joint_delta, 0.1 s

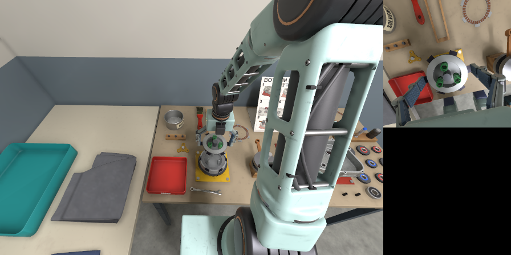R joints 3 24 11 126 -8 30 14, 406 43 146, 0 0 -100, 0 -100 0, 126. Torso joints 402. Base. Camera -4 137 753, 63 1 -77, 2 -100 0

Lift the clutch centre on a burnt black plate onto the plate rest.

R511536507436489528500492 T501 B500500500
